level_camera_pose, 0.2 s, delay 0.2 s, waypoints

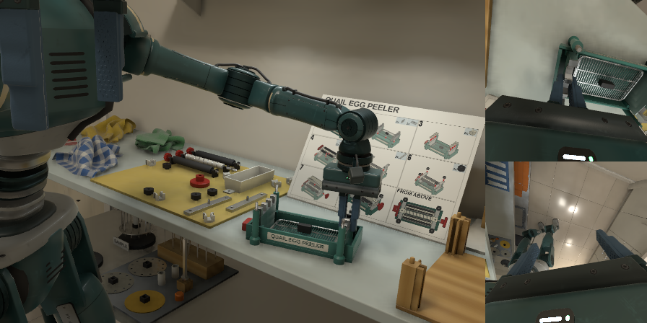R -123 61 358, 0 100 0, -16 0 -99, 110. L 234 395 907, 1 100 0, -92 1 39, 12. Base. Camera 1304, 1 28 96, 100 -4 0
R469515340500600500484500401110 L558599477501600500408501539012 B500500500

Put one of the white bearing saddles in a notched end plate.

L558599477501600500408501539024
